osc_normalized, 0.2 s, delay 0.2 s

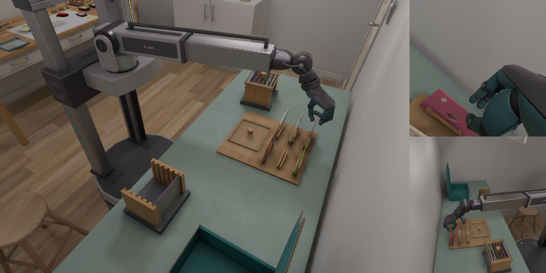R 943 100 134, 0 -12 -99, 100 1 0, 16, tips 15 32 122, 23 63 123, 7 63 123, -8 31 78, -18 32 71. Base. Camera 946 -759 747, -37 63 -69, 87 50 0

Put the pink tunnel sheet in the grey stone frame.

[0.003, -0.013, 0.004, 0.000, 0.000, 0.000, 0.65, 0.000, 0.000, 0.000, 0.000, 0.000, 0.000, 0.000, 0.000, 0.000, 0.000, 0.000, 0.000, 0.000, 0.000, 0.000, 0.000, 0.000, 0.000]
